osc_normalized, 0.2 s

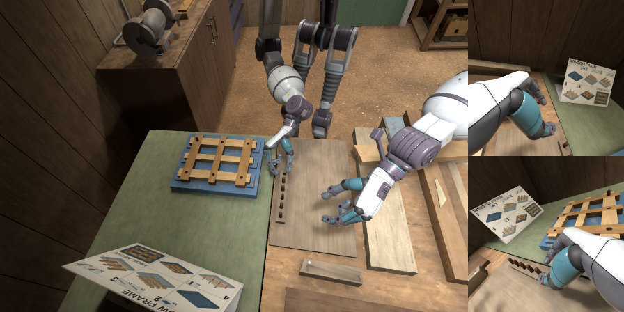R 640 134 62, 60 55 -58, 62 -78 -9, 11, tips 22 36 154, 23 81 155, 9 54 93. L 784 348 222, 28 -68 -68, -92 -39 2, 28, tips 22 -24 153, 22 -92 155, 9 -55 93. Camera 1134 376 892, -44 -42 -79, -55 82 -13

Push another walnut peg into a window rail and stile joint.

[0.000, 0.001, 0.000, 0.000, 0.000, 0.000, 0.81, 0.000, 0.000, 0.000, 0.000, 0.000, 0.000, 0.000, 0.000, 0.000, -0.001, 0.001, 0.000, 0.000, 0.000, 0.000, 0.52, 0.000, 0.000, 0.000, 0.000, 0.000, 0.000, 0.000, 0.000, 0.000]
